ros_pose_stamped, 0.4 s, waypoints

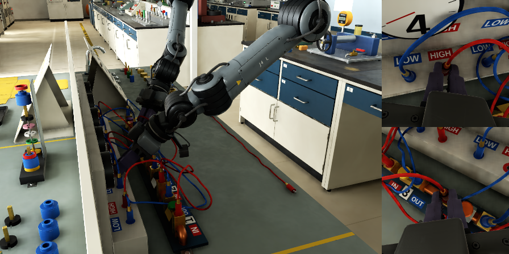R 366 -21 79, 53 46 -71, 65 -76 0, 11. L 459 198 79, 67 -23 -71, -33 -94 -1, 11. Base. Camera 535 960 493, -29 -87 -39, -95 32 0
right_pose: {position: {x: 0.3662, y: -0.0207, z: 0.0794}, orientation: {x: -0.867, y: -0.322, z: -0.357, w: 0.132}}
right_gripper: {position: 0.0115}
left_pose: {position: {x: 0.4595, y: 0.1984, z: 0.0788}, orientation: {x: 0.910, y: -0.156, z: 0.378, w: 0.061}}
left_gripper: {position: 0.0115}
base: {forward: 0.0000, left: 0.0000, turn_left: 0.000}

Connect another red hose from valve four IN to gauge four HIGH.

right_pose: {position: {x: 0.3599, y: -0.0259, z: 0.0648}, orientation: {x: -0.873, y: -0.324, z: -0.343, w: 0.125}}
right_gripper: {position: 0.0005}
left_pose: {position: {x: 0.4512, y: 0.1981, z: 0.0643}, orientation: {x: 0.918, y: -0.156, z: 0.359, w: 0.062}}
left_gripper: {position: 0.0005}
base: {forward: 0.0001, left: 0.0001, turn_left: 0.000}
